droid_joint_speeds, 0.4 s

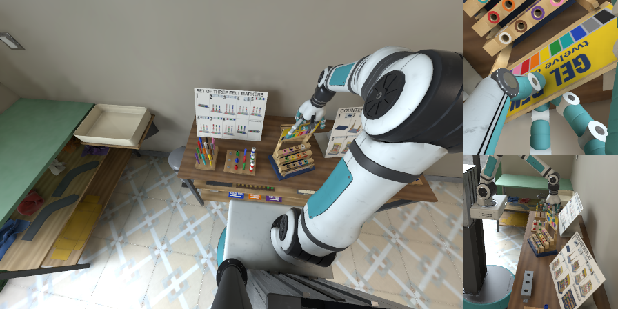R joints 11 13 111 2 53 -36, 541 -89 269, 5 1 -100, 92 40 5, 1, tips 0 -7 146, 89 -29 145, 6 8 147, -6 7 148, -91 -30 145. Torso joints 693. Base. Camera 9 193 844, 51 5 -86, 10 -99 0

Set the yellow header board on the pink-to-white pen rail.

[0.00, 0.04, 0.02, 0.00, -0.06, 0.00, 1.00, 0.000, 0.000, 0.000, 0.000, 0.000, 0.000, 0.000, 0.000, 0.000, 0.000, 0.000, 0.000, 0.000, 0.000, 0.000, 0.000, 0.000, 0.000, 0.000]
